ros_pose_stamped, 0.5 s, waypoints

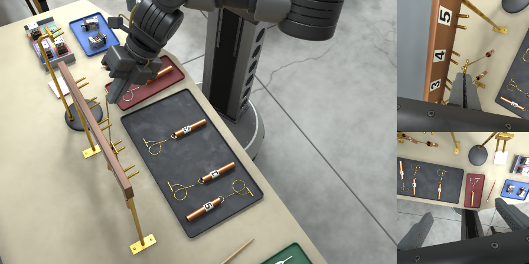R 457 -34 486, 0 0 -100, 0 -100 0, 110. L 619 105 386, 52 -22 -83, -76 32 -56, 3. Base. Camera 937 528 1080, -44 -28 -85, -59 81 4
right_pose: {position: {x: 0.4569, y: -0.0342, z: 0.4857}, orientation: {x: 1.000, y: 0.001, z: -0.001, w: 0.000}}
right_gripper: {position: 0.1100}
left_pose: {position: {x: 0.6188, y: 0.1049, z: 0.3857}, orientation: {x: -0.529, y: 0.796, z: -0.244, w: 0.164}}
left_gripper: {position: 0.0025}
base: {forward: 0.0000, left: 0.0000, turn_left: 0.000}

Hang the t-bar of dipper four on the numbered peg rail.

right_pose: {position: {x: 0.4567, y: -0.0342, z: 0.4857}, orientation: {x: 1.000, y: 0.001, z: 0.000, w: 0.000}}
left_pose: {position: {x: 0.6235, y: 0.0985, z: 0.3857}, orientation: {x: -0.529, y: 0.794, z: -0.251, w: 0.166}}
left_gripper: {position: 0.0000}
base: {forward: 0.0001, left: 0.0000, turn_left: 0.000}
